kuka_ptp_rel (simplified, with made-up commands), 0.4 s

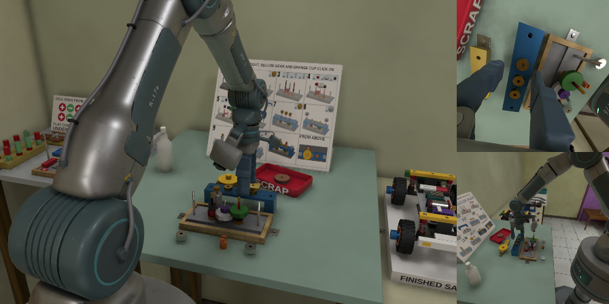R joints 29 37 100 -1 48 -97, 504 -264 68, -8 3 -100, -93 35 9, 52. Torso joints 317. Base. Camera -412 -162 579, 91 -6 -40, -7 -100 0

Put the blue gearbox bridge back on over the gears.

PTP_REL {A1 0.08, A2 1.49, A3 -0.21, A4 0.06, A5 -1.17, A6 0.40}
